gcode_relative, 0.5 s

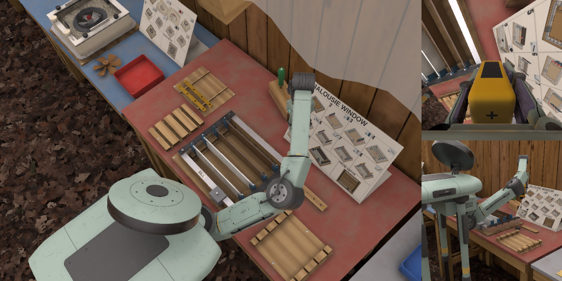R 751 42 248, 0 1 -100, 95 -32 -1, 41. Base. Camera 92 -496 1520, 25 47 -85, 77 -63 -12

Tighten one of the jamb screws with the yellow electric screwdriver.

G91 G1 X0.0 Y0.0 Z0.0 A0.0 B0.0 C0.0 S31.7
M100 (base) -4.8 -9.6 0.0
